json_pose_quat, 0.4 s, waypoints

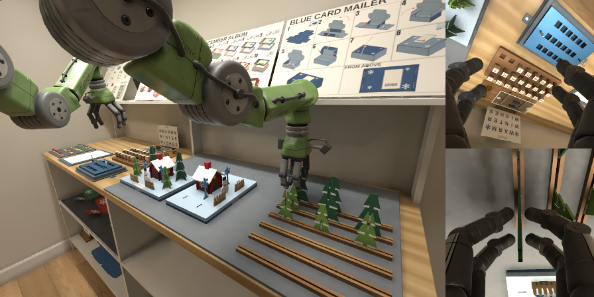R 603 -254 68, -1 0 -100, -100 0 1, 12, tips 19 -14 146, 18 14 146, -18 14 146, -18 -14 147. L 412 465 235, 16 13 -98, -53 85 2, 85, tips 18 50 147, 18 -51 146, -18 -51 146, -18 51 146. Base. Camera 36 -446 348, 75 61 -27, 62 -78 -5
{"right": {"position": [0.603, -0.254, 0.068], "rotation": [0.002, 0.706, -0.708, -0.002], "gripper": 0.012, "thumb": [0.019, -0.014, 0.146], "index": [0.018, 0.014, 0.146], "middle": [-0.018, 0.014, 0.146], "ring": [-0.018, -0.014, 0.147]}, "left": {"position": [0.412, 0.465, 0.235], "rotation": [0.098, -0.272, 0.956, 0.040], "gripper": 0.085, "thumb": [0.018, 0.050, 0.147], "index": [0.018, -0.051, 0.146], "middle": [-0.018, -0.051, 0.146], "ring": [-0.018, 0.051, 0.146]}, "base": [0.000, 0.000, 0.000]}

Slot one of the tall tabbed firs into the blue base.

{"right": {"rotation": [0.003, 0.705, -0.709, -0.001], "gripper": 0.004, "thumb": [0.018, -0.010, 0.146], "index": [0.018, 0.010, 0.146], "middle": [-0.018, 0.010, 0.146], "ring": [-0.018, -0.009, 0.147]}, "left": {"gripper": 0.084}}
